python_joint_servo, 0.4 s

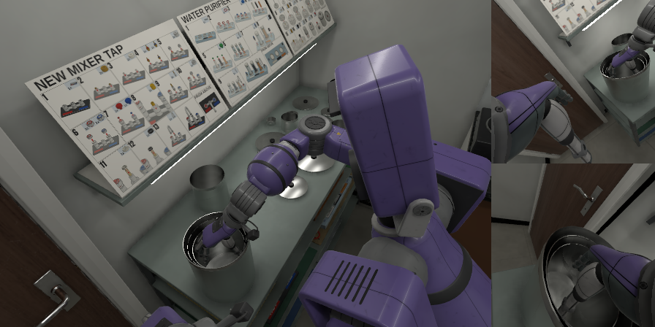R joints 126 5 -93 98 -113 65 -125, 464 175 120, -3 -2 -100, 71 70 -4, 85, tips 15 -2 126, 21 98 127, 4 98 125, -12 99 122. L joints 6 75 84 126 97 -111 23, 304 408 301, 0 0 -100, -100 0 0, 96, tips 15 12 123, 21 -106 124, 4 -106 125, -13 -107 122. Torso joints 362. Base. Camera 65 436 847, 53 -54 -65, -78 -62 -11
right.servo_j([2.202, 0.096, -1.617, 1.716, -1.977, 1.129, -2.175])
right.gripper.move(0.085)
right.move_thumb(0.015, -0.002, 0.126)
right.move_index(0.021, 0.098, 0.127)
right.move_middle(0.004, 0.098, 0.125)
right.move_ring(-0.012, 0.099, 0.122)
left.servo_j([0.097, 1.310, 1.474, 2.204, 1.696, -1.936, 0.402])
left.gripper.move(0.096)
left.move_thumb(0.015, 0.012, 0.123)
left.move_index(0.021, -0.106, 0.124)
left.move_middle(0.004, -0.106, 0.125)
left.move_ring(-0.013, -0.107, 0.122)
torso.move(0.362)
base.move(0.000, 0.000, 0.000)

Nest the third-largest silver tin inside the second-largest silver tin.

right.servo_j([2.202, 0.096, -1.617, 1.719, -1.978, 1.130, -2.172])
right.gripper.move(0.096)
right.move_thumb(0.015, -0.015, 0.122)
right.move_index(0.021, 0.108, 0.123)
right.move_middle(0.004, 0.109, 0.124)
right.move_ring(-0.012, 0.109, 0.121)
